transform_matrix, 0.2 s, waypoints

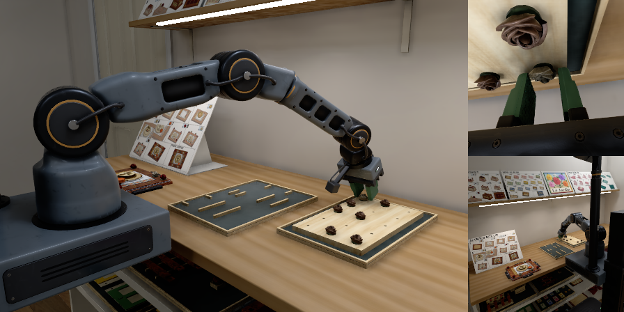R 734 -189 843, 47 0 -88, 1 100 0, 30. Base. Camera -180 -663 1165, 66 71 -22, 73 -68 -1
matrix: -0.881 0.007 0.473 0.734 0.006 1.000 -0.005 -0.189 -0.473 -0.001 -0.881 0.843; gripper: 0.030
base: 0.000 0.000 0.000

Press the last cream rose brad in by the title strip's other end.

matrix: -0.881 0.007 0.473 0.734 0.005 1.000 -0.005 -0.189 -0.473 -0.002 -0.881 0.843; gripper: 0.014
